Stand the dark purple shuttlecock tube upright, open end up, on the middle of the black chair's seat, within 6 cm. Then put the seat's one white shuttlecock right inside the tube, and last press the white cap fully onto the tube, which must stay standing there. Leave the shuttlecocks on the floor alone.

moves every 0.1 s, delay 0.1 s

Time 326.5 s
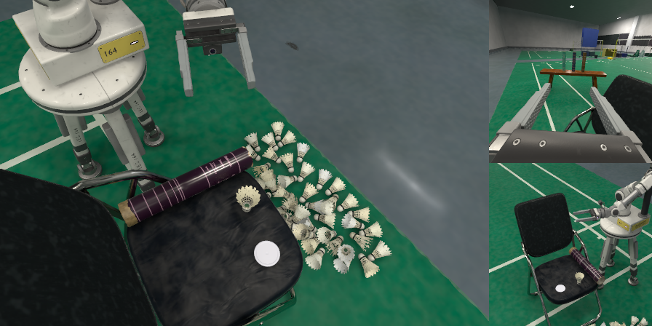C558 R495587334517507402402505483080e451537461

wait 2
R501499500
R503499499501499500500
R504498498502497500500
R505496498503497500500
R506495498504496500500
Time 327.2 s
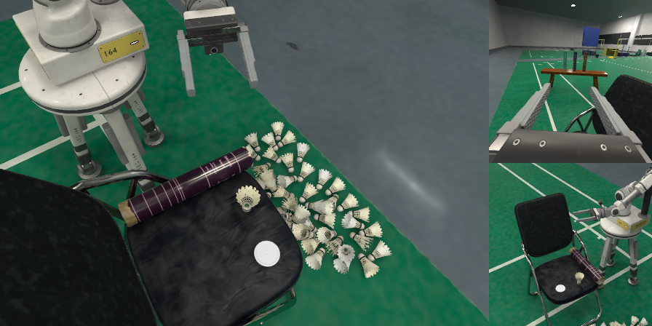C558 R497586333519509402402505481080e450535459

R509494497504495501500
R509492496504494501500
R510491496505493500500
R509489495506493500500e479480482
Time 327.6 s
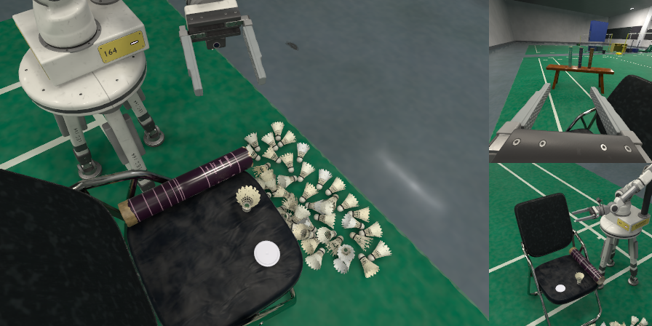C558 R500584332526514405403505474080e444530455

R509488495506492501500e477480481
R508486494505491501500
R507485494505490501500
R505482493505490501500
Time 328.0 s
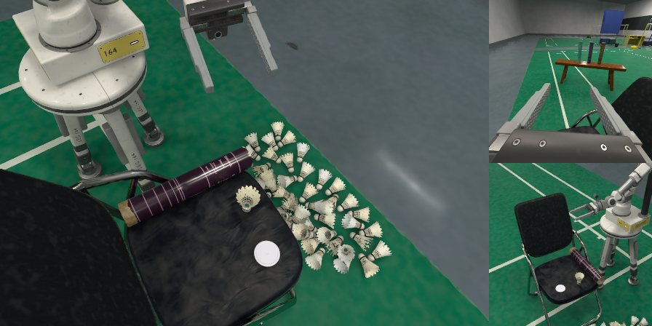C558 R504579330537522410407506464080e435522447

R503480493505490501500
R501477494504489501500
R499472496502489500500
R497471499500491500500e458487479
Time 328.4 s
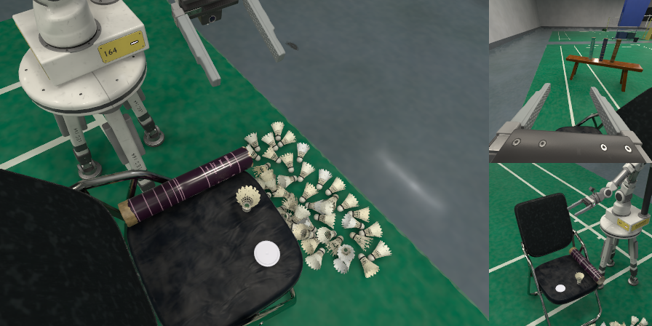C558 R505570327549529418413507451080e420515437

R498475501498494500500e463491481
R499482501498495501500e468494480
R499490500499496502500e473496478
R499498498500496503500e476498475
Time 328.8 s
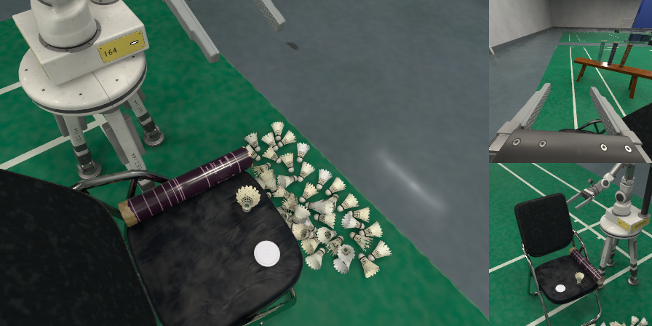C558 R504561328556528422418506443080e407512428

R501508497501496505500
R502516497502497506500e485502469
R504524498503497508500e492503470
R507532501504496510500e498504471
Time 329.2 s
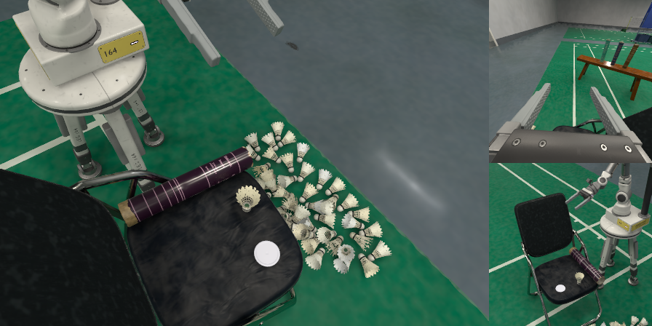C558 R504565327557533425421501439080e401512416

R507539503505496512500e502505471
R508545507505496514500e507507472
R509551510506495516500e512508472
R509555514506494517500e516509474
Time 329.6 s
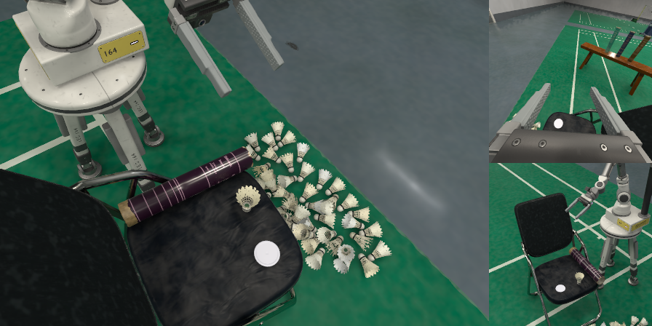C558 R508581328554548431425491434080e404515404

R509559518506493518500e520510475
R508561522506491520500e524511478
R506562525507490521500e527512481
R503562529507490521500e529513484
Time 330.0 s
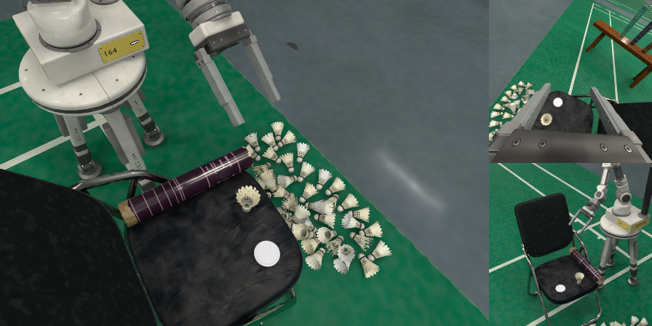C558 R511606336546566441437477426080e414520395

R501562532506489522500e532514487
R498561533505488522500e534515490
R496561533505486522500e536516492
R493562533506486522500e538519493
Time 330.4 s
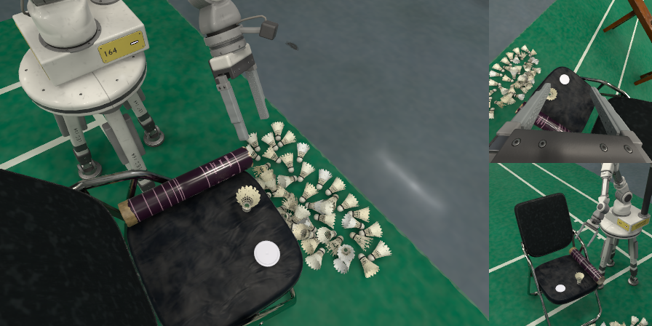C558 R511631349531582452460466415080e428526391

R491561531505485522500e539521495
R489560529504485522500e540524498
R486556527503485521500e539524501
R484552525503485520500e537524504
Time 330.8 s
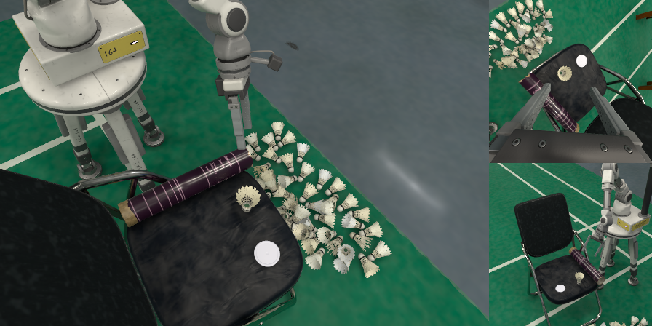C558 R506657362512592462490463408080e444535390

R482546522503485519500e535523507
R482542520502486518500e532522510
R482536517501487516500e529521512
R481532515501488515500e526520513
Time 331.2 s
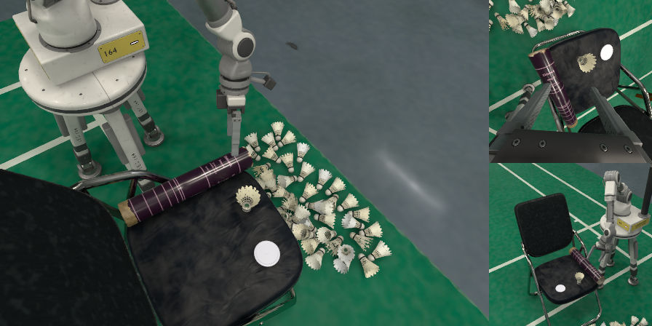C558 R499675370495593465519466408080e458545395

R482527512500489513500e523518513
R484522510500490512500e520516513
R485519508500492511500e517515512
R487515506500493509500e514513511
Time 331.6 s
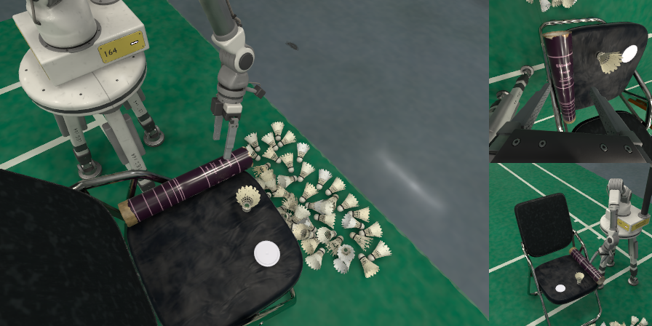C558 R491686375483591463539471413080e466552400

R490512504500494507500e511510509
R492509503500495506500e509508508
R495506502500497504500
R497503501500498502500
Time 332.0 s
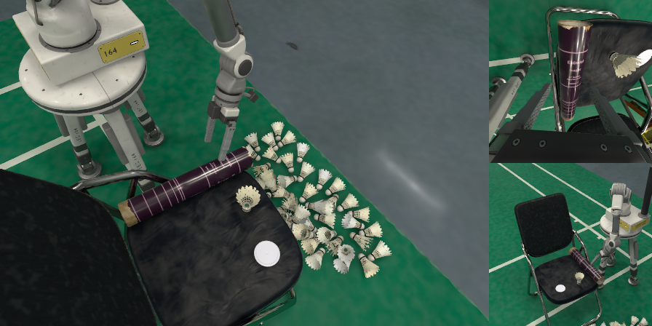C558 R487691376477589461549475416080e470555404

hold
hold
R500500500
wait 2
R499506497
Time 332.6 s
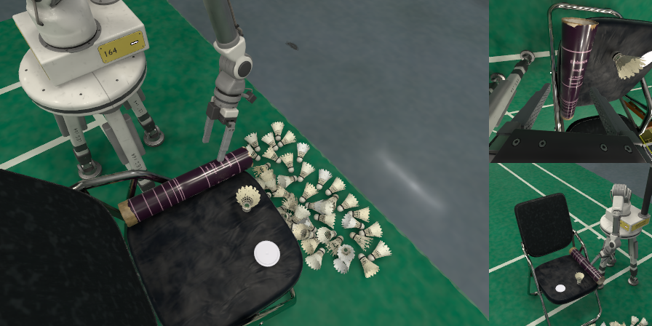C558 R487691376477589460550476417080e470555404

R497513493
R493525486499501500500
R490534481
R488539480
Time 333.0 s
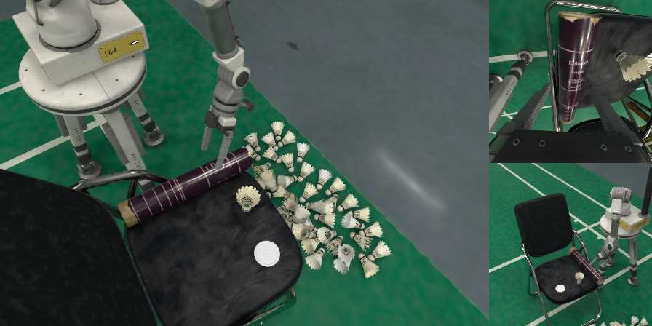C558 R484701371476588460549475417080e474563401

R489537482500500500500
R492529487e509525497
R495518492
R498508497
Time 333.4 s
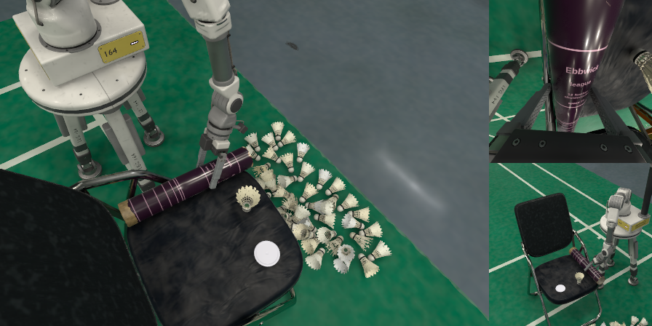C558 R481713366476588460549476416080e477574400

hold
R501500500
R500500500500500500493
hold
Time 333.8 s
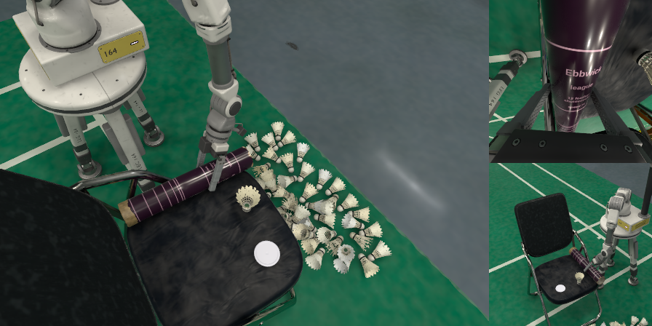C558 R481713365476588460549475417074e477574400

R500500500500500500493
hold
R500500500500500500493
hold
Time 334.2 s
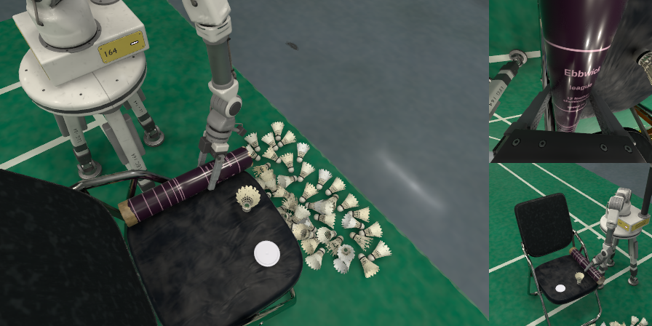C558 R481713365476588460549475417069e477574399

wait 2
R501494498
R503486496
R507474492500501498500
R511465488501502496500
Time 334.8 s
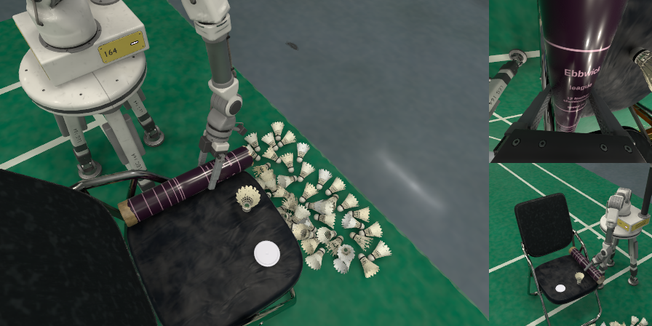C558 R482710364477589460549475416068e475569398

R518460483501504491500
R524460481502505486500
R525462480502506483500
R523465480502507482500
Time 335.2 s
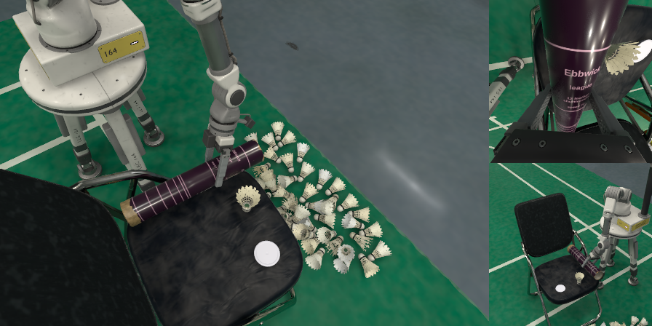C558 R490694358488592463540471413068e465555393

R520466480502507481500e477473497
R518466479502507481500e477474498
R514468480502506482500
R512468479502507482500
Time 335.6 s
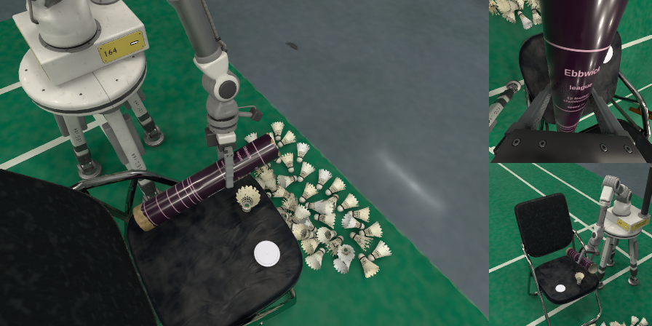C558 R498680350510594467522466409068e455544391

R509469480502507482500
R507470480502507482500
R504471480502506482500
R501472481502506482500
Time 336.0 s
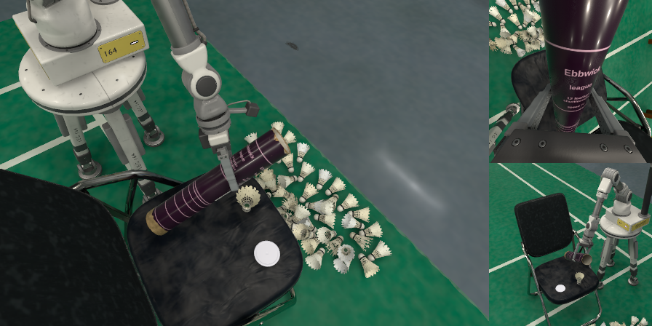C558 R502667341531590469504466406068e447537391

R499474481502507481500e490490504
R497476481502507481500e489493499
R495478479502507482500e488495495
R494480482502507482500
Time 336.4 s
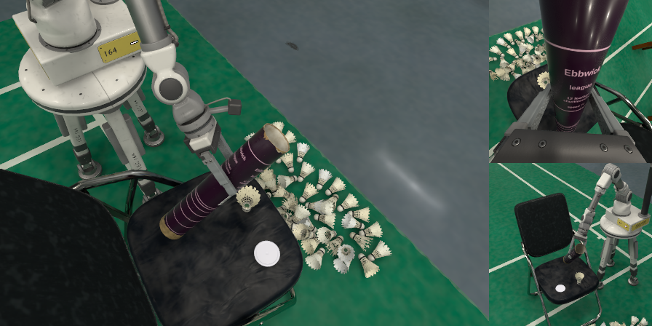C558 R502657333551580469487471405068e443534391

R491482482502507482500
R489484483502506482500
R488487483502506482500
R487490485502507482500
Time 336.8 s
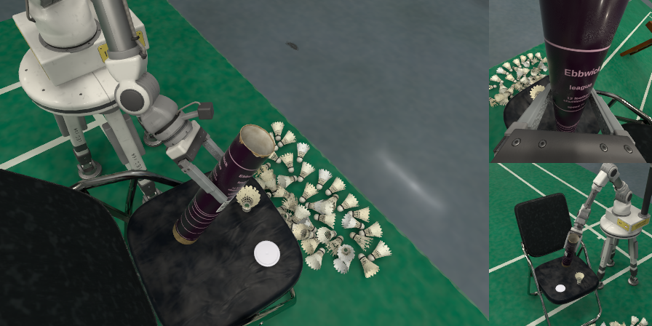C558 R498649326567566466472481406068e439534386

R486492486502507482500
R485495486502507482500
R486504488502506483500
R488512491502505486500
